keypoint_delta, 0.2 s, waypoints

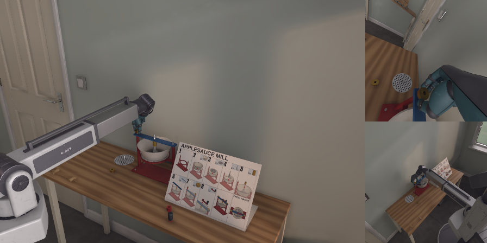R -246 750 1537, 0 100 0, -49 0 87, 22, tips 15 28 122, 24 65 123, 6 63 123, -7 29 64, -17 31 56. Base. Camera 995, 0 41 91, 100 -1 0

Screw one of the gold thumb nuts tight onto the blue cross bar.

R492500510503500496497500504t501498500i500501500m500502500r500500499l501500500 B500500500
